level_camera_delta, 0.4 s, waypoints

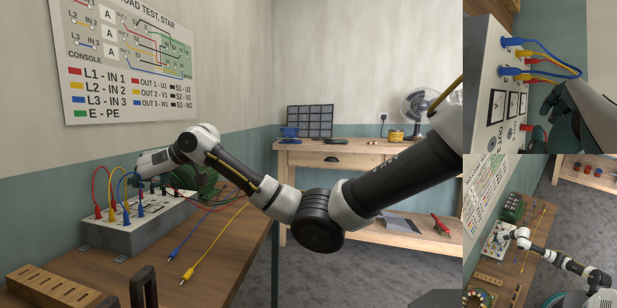R -236 193 615, -41 70 58, -87 -11 -48, 8, tips 18 31 107, 18 63 108, 7 44 74, -10 40 66, -21 39 60. Base. Camera 306, 0 17 99, 100 2 0

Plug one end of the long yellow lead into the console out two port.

R550518452454524492501t500500500i500500500m500500500r500500500l500499500 B500500500
